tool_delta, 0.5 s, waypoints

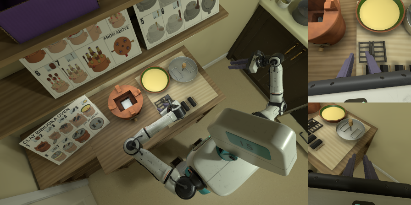R 513 1035 614, -60 74 31, 46 1 89, 26. L 51 1139 353, -31 88 36, 76 0 65, 40. Base. Camera 1229, 0 95 32, 100 0 0

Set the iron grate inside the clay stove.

R501499501500500500500 L499499500500500500500 B500500430
